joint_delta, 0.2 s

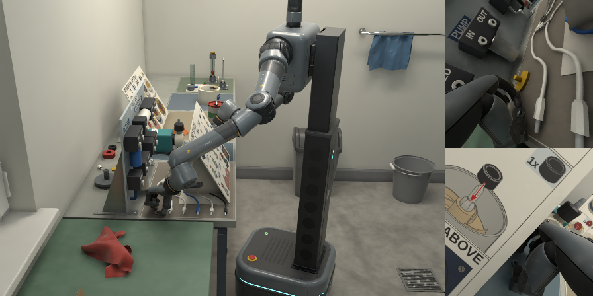R joints 10 4 -70 90 -19 -62 52, 380 161 15, 2 2 -100, 88 46 3, 12, tips 18 27 107, 26 66 109, 6 44 75, -13 40 67. L joints -20 65 4 60 125 -38 -98, 336 707 3, 19 24 -95, -92 39 -8, 7, tips 17 -29 108, 25 -60 109, 6 -44 65, -13 -42 58. Torso joints 753. Base. Camera -447 2035 949, 34 -85 -41, -93 -37 1

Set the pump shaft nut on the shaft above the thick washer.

R488487503484470489534501t500500499i500499500m500500501r500500500 L501499500499500500500493t501497498i500505498m500500500r500501501 B500500500
